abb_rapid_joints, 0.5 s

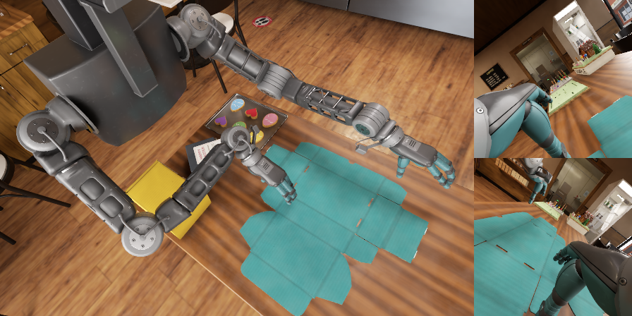R joints 49 9 -83 104 5 -95 83, 450 97 45, 16 0 -99, 99 0 16, 96, tips 15 -12 123, 21 106 124, 4 106 125, -13 107 122. L joints 38 25 -20 71 18 -37 15, 780 321 106, 48 0 -88, -88 0 -48, 96, tips 15 12 123, 21 -106 124, 4 -106 125, -13 -107 122. Torso joints 324. Base. Camera 698 -239 839, -45 36 -82, 77 63 -14
T_ROB_R: MoveAbsJ [49.3,9.0,-83.0,104.1,4.5,-95.4,83.3], vmax, fine, tool0;
T_ROB_R: g_MoveTo 96.0;
T_ROB_R: Set_thumb [15.0,-12.0,123.1];
T_ROB_R: Set_index [21.1,105.7,124.2];
T_ROB_R: Set_middle [3.9,106.4,125.3];
T_ROB_R: Set_ring [-12.5,106.7,121.6];
T_ROB_L: MoveAbsJ [38.1,24.8,-19.8,70.7,18.4,-37.2,14.6], vmax, fine, tool0;
T_ROB_L: g_MoveTo 96.0;
T_ROB_L: Set_thumb [15.0,12.0,123.1];
T_ROB_L: Set_index [21.1,-105.7,124.2];
T_ROB_L: Set_middle [4.0,-106.2,125.3];
T_ROB_L: Set_ring [-12.6,-106.9,121.5];
Set_torso [324.4];
Set_base [0.0,0.0,0.0];

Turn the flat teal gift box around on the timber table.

T_ROB_R: MoveAbsJ [49.3,8.9,-83.0,104.1,4.5,-95.4,83.3], vmax, fine, tool0;
T_ROB_R: Set_index [21.1,105.6,124.3];
T_ROB_R: Set_middle [3.9,106.3,125.3];
T_ROB_R: Set_ring [-12.6,106.7,121.6];
T_ROB_L: MoveAbsJ [47.4,14.7,-21.4,45.7,12.2,-18.9,14.2], vmax, fine, tool0;
Set_base [0.0,-0.2,0.0];
